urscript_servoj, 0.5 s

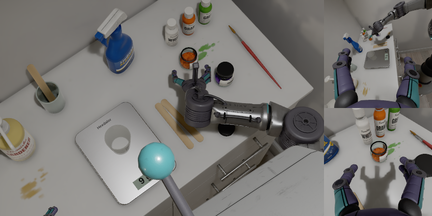R joints 73 44 102 92 -155 -81 172, 492 -263 74, 69 -42 -59, -52 -85 0, 69, tips 0 -40 96, 8 40 97, -8 40 97. L joints 149 76 61 108 -23 -62 17, 292 170 318, 23 -89 -39, -90 -4 -43, 83, tips 0 50 96, 8 -49 97, -8 -49 97. Torso joints 304. Camera 99 83 1211, 30 -19 -94, -60 -80 -2
servoj([1.2820, 0.7688, 1.7874, 1.6019, -2.7004, -1.4135, 3.0016]) # right
rq_move(45) # right
set_thumb([0.000, -0.040, 0.096]) # right
set_index([0.008, 0.040, 0.097]) # right
set_middle([-0.008, 0.040, 0.097]) # right
servoj([2.6026, 1.3216, 1.0674, 1.8764, -0.3954, -1.0871, 0.2940]) # left
rq_move(0) # left
set_thumb([0.000, 0.050, 0.096]) # left
set_index([0.008, -0.049, 0.097]) # left
set_middle([-0.008, -0.049, 0.097]) # left
set_torso([0.304])

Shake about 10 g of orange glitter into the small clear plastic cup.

servoj([1.2524, 0.6537, 1.7517, 1.2043, -2.7153, -1.1247, 2.9329]) # right
rq_move(66) # right
set_thumb([0.000, -0.037, 0.096]) # right
set_index([0.008, 0.037, 0.097]) # right
set_middle([-0.008, 0.037, 0.097]) # right
